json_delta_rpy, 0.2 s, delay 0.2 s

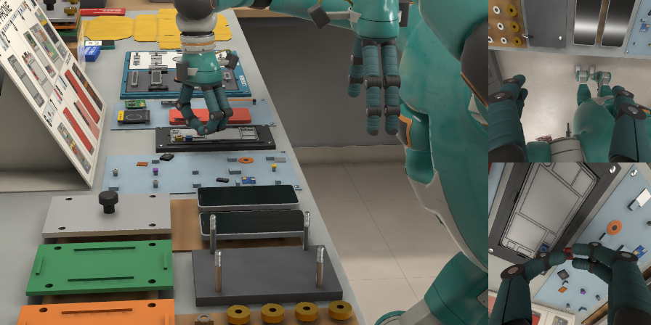R 483 -148 28, -5 7 -100, -60 80 9, 6, tips 0 -13 130, 12 10 131, -12 10 131. L 293 228 200, 0 0 -100, 0 -100 0, 126, tips 0 75 145, 12 -74 147, -12 -74 147. Base. Camera 561 1205 526, -10 -92 -38, -99 11 1

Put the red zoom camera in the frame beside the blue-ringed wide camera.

{"right": {"position": {"x": 0.0, "y": -10.9, "z": -3.1}, "rotation": {"roll": 0.6, "pitch": 0.2, "yaw": -12.8}, "grip": 0.00}}
